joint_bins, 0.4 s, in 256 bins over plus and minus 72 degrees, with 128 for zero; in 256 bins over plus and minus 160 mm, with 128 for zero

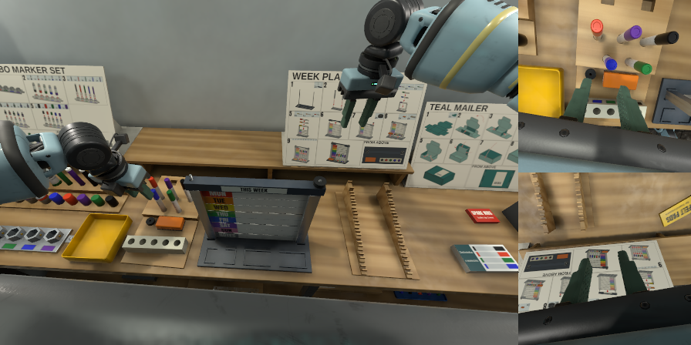R joints 110 27 -91 68 96 -96 -147, 572 -198 321, 0 0 -100, -15 99 0, 36. L joints 94 68 -97 113 75 -70 41, 435 351 155, 19 -3 -98, -12 -99 1, 36. Torso joints 504. Base. Head 4 48. Camera 110 6 627, 67 5 -74, 7 -100 0

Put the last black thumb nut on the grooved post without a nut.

128 128 128 128 128 128 128 84 114 126 119 119 113 149 138 83 128 128 128 128 128 128
